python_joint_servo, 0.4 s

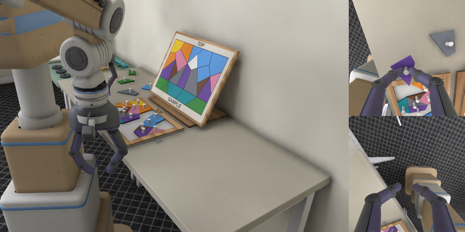R joints 97 60 -123 135 -67 -17 -20, 237 -342 156, 0 0 -100, -100 0 0, 23, tips 0 -20 146, 0 20 146. L joints 67 61 -120 135 -57 -42 -5, 153 332 73, 0 0 -100, 93 37 0, 8, tips 0 11 146, 0 -13 147. Torso joints 644. Base. Camera 343 -848 528, 7 89 -45, 100 -7 2
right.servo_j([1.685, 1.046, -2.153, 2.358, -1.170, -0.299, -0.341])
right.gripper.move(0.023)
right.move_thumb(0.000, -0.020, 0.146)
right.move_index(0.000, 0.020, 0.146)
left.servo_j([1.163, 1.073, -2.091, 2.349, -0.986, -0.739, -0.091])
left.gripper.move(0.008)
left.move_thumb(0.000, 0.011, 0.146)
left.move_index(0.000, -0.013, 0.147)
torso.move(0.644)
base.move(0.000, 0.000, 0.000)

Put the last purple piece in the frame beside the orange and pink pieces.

right.servo_j([1.684, 1.047, -2.154, 2.358, -1.169, -0.301, -0.342])
left.servo_j([1.178, 0.940, -2.063, 2.335, -1.081, -0.722, 0.391])
left.gripper.move(0.000)
left.move_thumb(0.000, 0.007, 0.144)
left.move_index(0.000, -0.008, 0.144)
